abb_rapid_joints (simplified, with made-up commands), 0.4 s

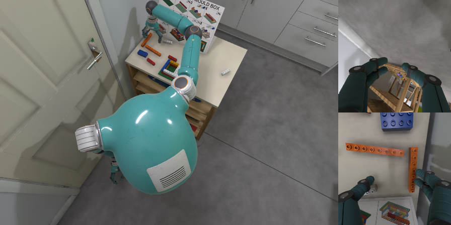R joints 109 70 -71 71 95 -89 -7, 635 -329 810, 3 3 -100, 84 54 4, 89, tips 0 -54 145, 12 53 147, -12 52 147. L joints 48 15 -123 27 -77 51 -42, 7 320 234, -68 31 -66, 1 -90 -43, 30, tips 0 24 146, 12 -23 147, -12 -23 147. Torso joints 318. Base. Camera -282 75 1828, 34 -21 -91, -49 -87 2
T_ROB_R: MoveAbsJ [109.5,70.4,-70.9,71.0,94.8,-88.8,-7.0], v10, fine, tool0;
T_ROB_R: g_MoveTo 89.5;
T_ROB_R: Set_thumb [0.0,-53.8,145.1];
T_ROB_R: Set_index [11.5,53.2,146.6];
T_ROB_R: Set_middle [-11.5,52.4,146.9];
T_ROB_L: MoveAbsJ [47.5,15.4,-122.8,27.0,-77.5,50.8,-42.3], v10, fine, tool0;
T_ROB_L: g_MoveTo 30.2;
T_ROB_L: Set_thumb [0.0,24.3,145.6];
T_ROB_L: Set_index [11.5,-23.0,146.7];
T_ROB_L: Set_middle [-11.5,-23.0,146.7];
Set_torso [317.9];
Set_base [0.0,0.0,0.0];

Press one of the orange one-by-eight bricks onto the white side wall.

T_ROB_R: MoveAbsJ [109.9,68.8,-70.8,69.0,94.2,-88.6,-7.4], v20, fine, tool0;
T_ROB_R: g_MoveTo 65.5;
T_ROB_R: Set_thumb [0.0,-40.8,145.1];
T_ROB_R: Set_index [11.5,40.6,146.7];
T_ROB_R: Set_middle [-11.5,40.8,146.9];
T_ROB_L: g_MoveTo 30.0;
T_ROB_L: Set_thumb [0.0,24.3,144.9];
T_ROB_L: Set_index [11.5,-23.0,146.2];
T_ROB_L: Set_middle [-11.5,-23.0,146.2];
Set_base [-0.1,-0.1,0.0];
